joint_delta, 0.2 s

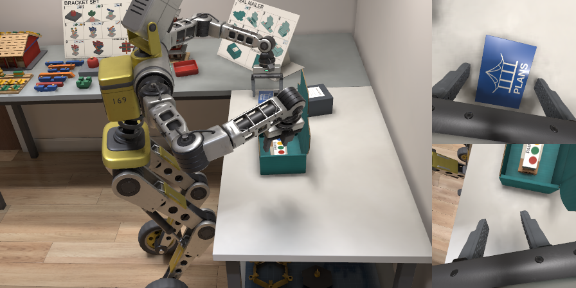R joints 89 80 -76 97 116 -99 -81, 378 -363 193, -9 40 -91, 97 23 0, 50. L joints 82 45 -96 79 99 -74 -75, 504 235 21, -6 -20 -98, -96 28 0, 100. Torso joints 316. Base. Camera 84 -1478 1017, 9 81 -58, 98 -16 -8

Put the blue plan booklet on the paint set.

L493497499497496507500500 B500500500
